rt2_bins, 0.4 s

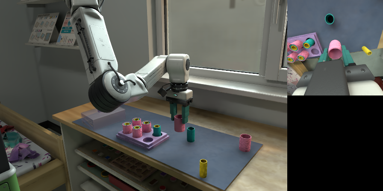R 575 -217 149, 0 0 -100, 0 -100 0, 43. Base. Camera -179 -735 549, 69 65 -31, 67 -74 -5

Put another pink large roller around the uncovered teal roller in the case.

0 134 204 128 128 128 128 150 128 128 128
